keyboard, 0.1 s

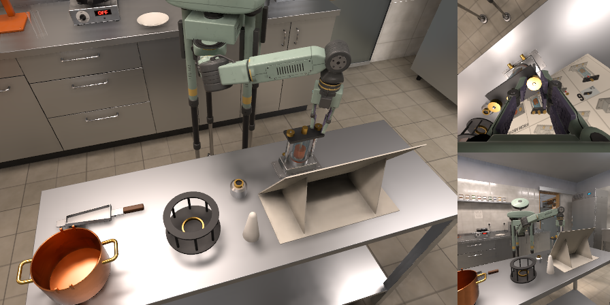R 297 695 805, 0 100 0, 95 0 -31, 24. Base. Camera 886, 0 72 70, 100 0 0

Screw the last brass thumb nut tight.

> e13 x6
